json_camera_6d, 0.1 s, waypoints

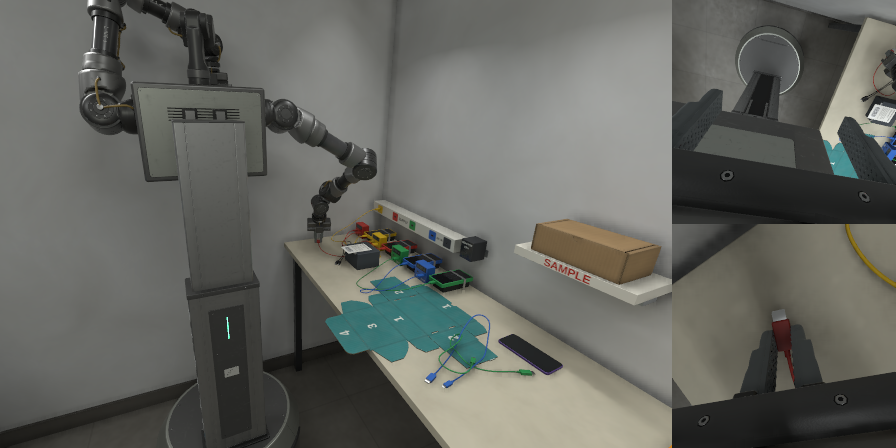R -87 78 1685, -6 80 60, 99 -1 12, 15. L -453 -429 1264, -3 95 32, 91 -11 41, 110. Base. Camera 653, 3 -95 -32
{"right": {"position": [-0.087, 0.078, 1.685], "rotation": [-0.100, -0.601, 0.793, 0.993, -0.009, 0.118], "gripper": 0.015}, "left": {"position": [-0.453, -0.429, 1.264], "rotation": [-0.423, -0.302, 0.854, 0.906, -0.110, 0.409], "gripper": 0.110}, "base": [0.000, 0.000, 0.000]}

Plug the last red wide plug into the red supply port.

{"right": {"position": [-0.017, 0.001, 1.652], "rotation": [0.273, -0.578, 0.769, 0.960, 0.117, -0.254], "gripper": 0.000}, "left": {"position": [-0.453, -0.429, 1.264], "rotation": [-0.422, -0.302, 0.854, 0.906, -0.111, 0.409], "gripper": 0.110}, "base": [0.000, 0.000, 0.000]}
